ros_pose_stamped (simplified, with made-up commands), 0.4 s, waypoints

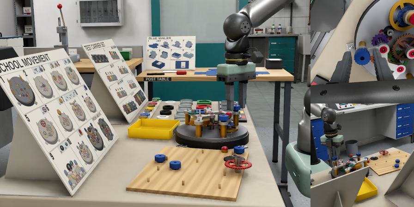R 322 149 90, 0 0 -100, 77 64 0, 34. Base. Camera 410 1383 337, 12 -97 -19, -99 -12 -2
pose: {position: {x: 0.3224, y: 0.1488, z: 0.0905}, orientation: {x: -0.425, y: -0.905, z: 0.001, w: 0.001}}
gripper: {position: 0.0342}
base: {forward: 0.0000, left: 0.0000, turn_left: 0.000}

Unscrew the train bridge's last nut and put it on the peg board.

pose: {position: {x: 0.3232, y: 0.1493, z: 0.0905}, orientation: {x: -0.794, y: -0.607, z: 0.000, w: 0.001}}
base: {forward: 0.0000, left: 0.0003, turn_left: 0.000}
